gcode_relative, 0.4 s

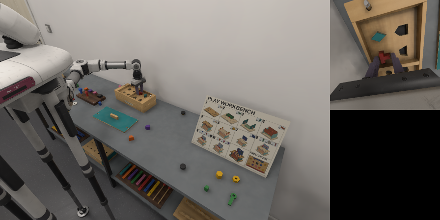R 772 -166 911, 0 0 -100, -95 32 0, 34. Base. Camera -287 -790 1651, 74 29 -61, 35 -94 -3

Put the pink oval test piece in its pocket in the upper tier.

G91 G1 X4.0 Y34.6 Z40.1 A0.0 B-0.1 C-5.5 S33.8
